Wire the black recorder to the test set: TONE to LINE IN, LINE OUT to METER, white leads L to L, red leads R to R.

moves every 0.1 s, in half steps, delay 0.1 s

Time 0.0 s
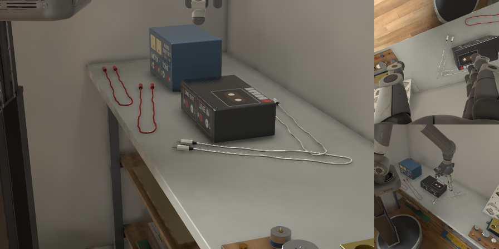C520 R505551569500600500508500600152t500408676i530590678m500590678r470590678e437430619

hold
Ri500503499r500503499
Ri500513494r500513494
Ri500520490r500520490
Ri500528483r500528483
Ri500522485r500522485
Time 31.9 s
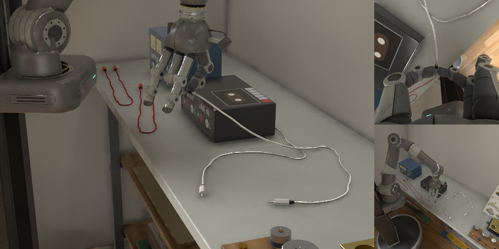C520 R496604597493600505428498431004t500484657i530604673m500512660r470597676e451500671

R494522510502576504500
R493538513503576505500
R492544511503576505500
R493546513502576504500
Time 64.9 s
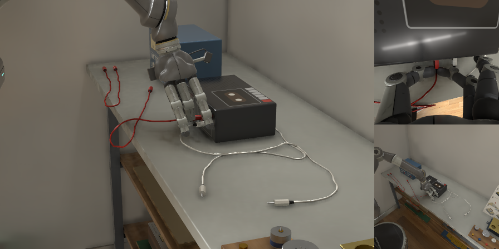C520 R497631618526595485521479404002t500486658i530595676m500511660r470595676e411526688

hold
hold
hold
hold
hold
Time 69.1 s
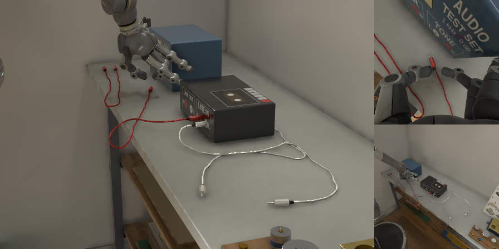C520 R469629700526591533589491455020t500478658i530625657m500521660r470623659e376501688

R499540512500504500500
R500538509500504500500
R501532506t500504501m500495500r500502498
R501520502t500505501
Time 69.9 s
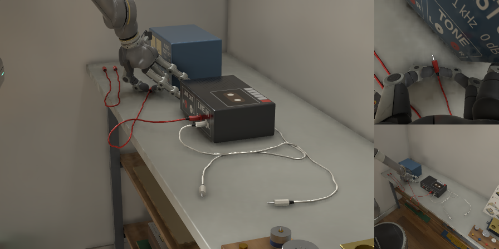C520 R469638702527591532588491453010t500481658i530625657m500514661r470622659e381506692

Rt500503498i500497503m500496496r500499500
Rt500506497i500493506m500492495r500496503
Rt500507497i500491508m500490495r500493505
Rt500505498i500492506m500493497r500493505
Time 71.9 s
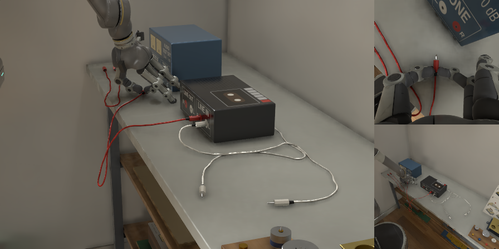C520 R464636691525591533592489461005t500483658i530605672m500512660r470602673e381502686

R496512493499500503500t500499500i500501500m500501500r500499501
R499510498t500498500m500502500r500499501
Rt500497500i500502499m500504500r500499501
R503506496t500495500m500505500
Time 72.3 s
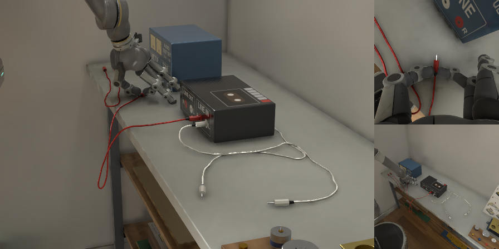C520 R464637690526591531592487462010t500481658i530606672m500514660r470605672e381502686

Rt500495500i500507495m500507500r500506496
R502506499i500511492r500512492
Rt500498500i500514490r500512491
Ri500511491r500511492
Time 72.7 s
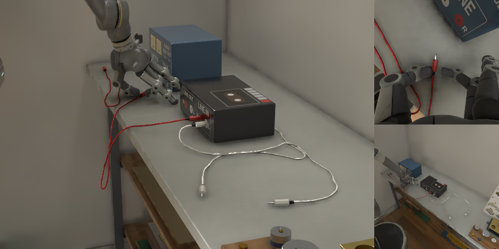C520 R464638690524592532592489462019t500477658i530618663m500520660r470616664e382503687

Ri500508493r500512490
Rr500507494
Ri500503497
R498500501498502501500i500503497
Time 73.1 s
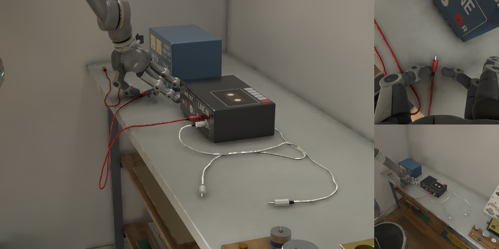C520 R464638690524592532592490461020t500477658i530618663m500520660r470624657e382503686

R499500503496508502500
R499500503492514506500i500504496
R501500502489520510500
R502500504488526511500
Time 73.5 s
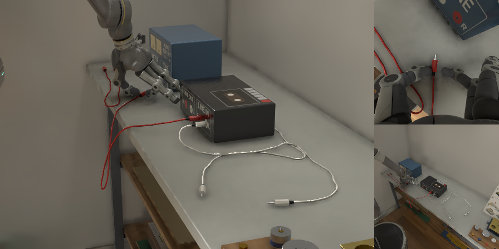C520 R464638690522594525588492453020t500477658i530616665m500520660r470624657e379504691

R500500504486526512500
R500500504487524514500i500506495
R499500503490526514500
R501502502491522514500
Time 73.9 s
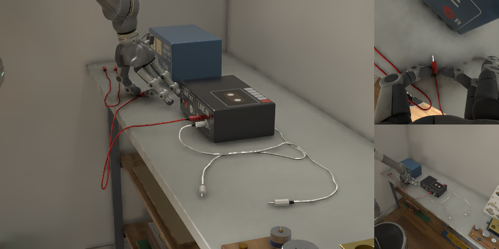C520 R464638691516598512577495437020t500477658i530617664m500520660r470624657e375511700

R501506502494516510500t500502500i500508493m500499500
R500508500496510505500t500505500i500507494m500495500
R500508500t500505500
Rm500495500
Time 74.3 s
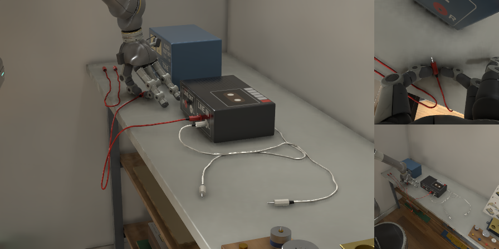C520 R463639691512599508572496430013t500480657i530623658m500517660r470624657e375515704

Rt500503501m500495500
Rt500499501m500495500
Rt500500499i500499500m500497498r500499501
Rt500503498i500496503m500492495r500494505
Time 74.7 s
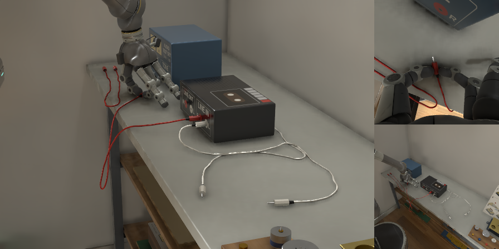C520 R464639691512599508572496430009t500481657i530624657m500514660r470624657e375515704

Rt500508496i500493506m500487492r500493506
Ri500492506r500492506
Rt500509496i500492506m500487494r500492506
Rt500509496i500492506r500492506
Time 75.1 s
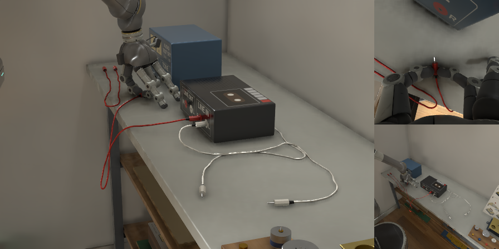C520 R464639691513599507572496430005t500482656i530615664m500511658r470619662e375515704

Ri500492505r500492506
R500502500t500510496i500492505
R498494501i500492505r500492506
R497484504503504501500i500492505
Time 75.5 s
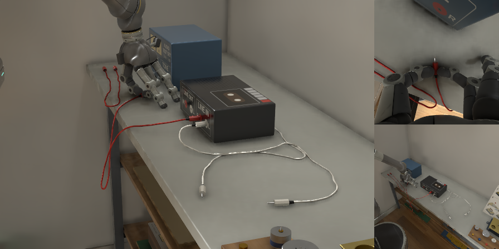C520 R464638691513599507572495431005t500483657i530606670m500511659r470615665e375515704

R495474512504516495500t500509495i500492505m500487493r500492505
R492466520504530491500t500509495i500492504m500486493r500492505e448498516
R488470529504542487500r500492505e429514533
R485480537502550483500t500510495m500485492r500492505e416534546
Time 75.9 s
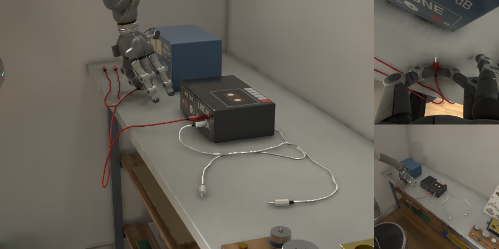C520 R462632695520598506555494417004t500484657i530597675m500511660r470605671e364515708

R487492536501550484500i500497501r500492504e419550552
R489502531500542487500
R495508521500530491500
R498508510500516496500r500496501
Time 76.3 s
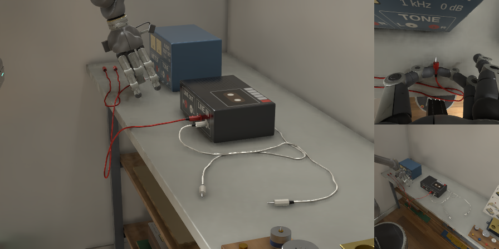C520 R460632701531595498524490403004t500484658i530594676m500512660r470597675e350526717

R499504503501506497500
Rt500508495m500488493
Rt500505497i500499500m500493496r500499501
Rt500504497m500494497
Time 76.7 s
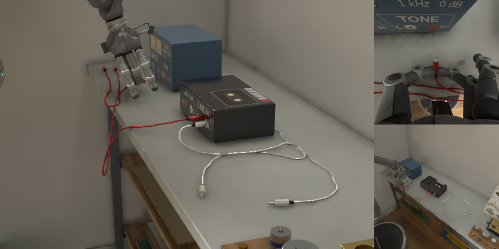C520 R460632702532595498522490403005t500484658i530593677m500512660r470594676e348527718

R500500500
Ri500501500
R505500502499498503500
R513500504498498505500
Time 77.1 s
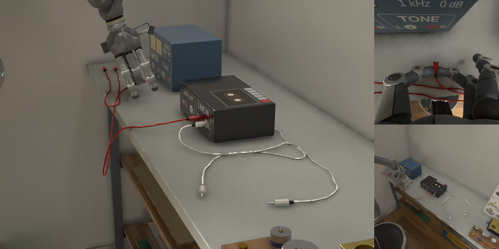C520 R460632702531595497523490403005t500484657i530594676m500512660r470594677e349527718

R528498510497496511500
R541496514496494518500
R546498514496494518500m500493497r500501499
R542500512496494513500
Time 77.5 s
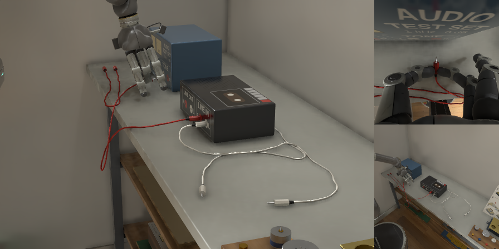C520 R468632705521598495528490404005t500484657i530594676m500512660r470594677e362529718

R530498509
R522498507
R516500505
R512500505
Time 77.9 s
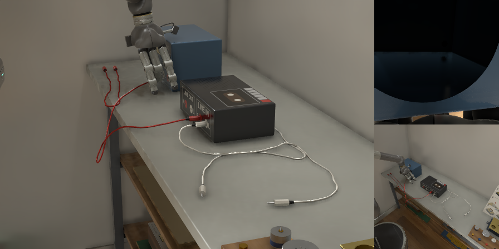C520 R473632706518598495530489405005t500484657i530594676m500512660r470594676e368531718

R508498503
R508498503501500497500
R508496503502500495500
R508496503
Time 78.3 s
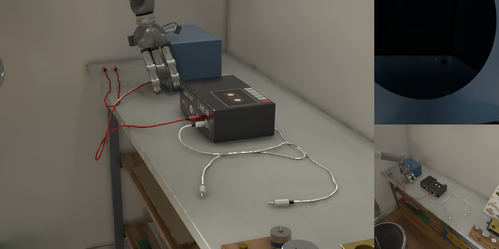C520 R475631707520598495529489405005t500483658i530594676m500512660r470595676e368531718

R505496502501500497500t500506497m500492496
R505498502501500497500t500507496m500491495
Rm500489494
Rt500508495m500487493
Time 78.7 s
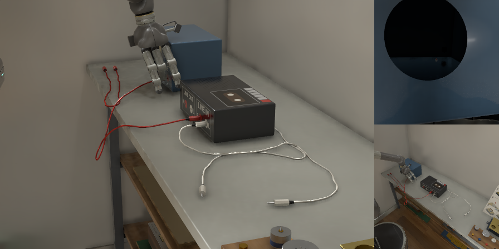C520 R476631708521598496529490405005t500483658i530594676m500512660r470595676e368531718

R502498499t500509495m500486492
Rt500510494m500485491
hold
Rt500509495m500486492
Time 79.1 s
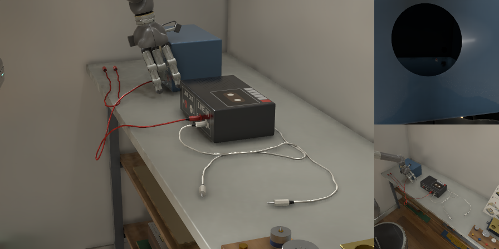C520 R476631707522598496529490405005t500483658i530594676m500512660r470595676e368531718

Rt500504498m500494497
R500498500t500499500m500501500
Rt500498500m500502500
Rt500497500m500503500
